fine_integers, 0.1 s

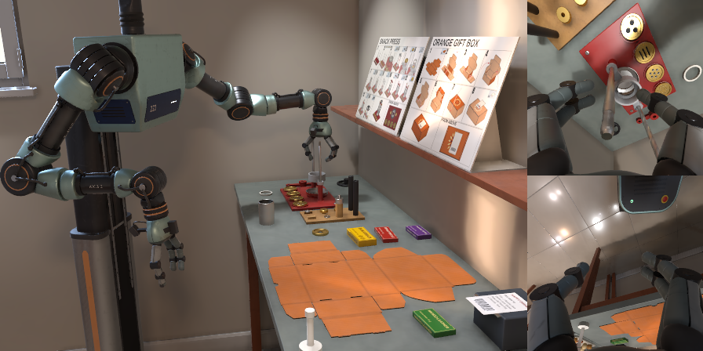R 216 -249 80, 14 0 -99, 0 100 0, 74, tips 0 -46 145, 12 45 147, -12 45 147. L 468 629 173, -2 -3 -100, -96 28 1, 55, tips 0 38 138, 12 -35 137, -12 -35 137. Base. Camera 765 -1404 645, -24 94 -25, 97 24 -4
21622,-24918,8045,17,30037,17,7391,0,-4606,14518,1152,4499,14675,-1151,4492,14666,46829,62909,17290,18696,-24804,170,5549,0,3782,13848,1152,-3474,13680,-1151,-3481,13679,0,0,0

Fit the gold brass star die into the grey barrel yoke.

21600,-24897,8062,23,30021,32,7439,0,-4628,14518,1152,4533,14675,-1152,4517,14668,47545,58384,17680,18494,-24891,54,4866,0,3374,13535,1151,-3328,13532,-1151,-3337,13531,-7,-4,-4
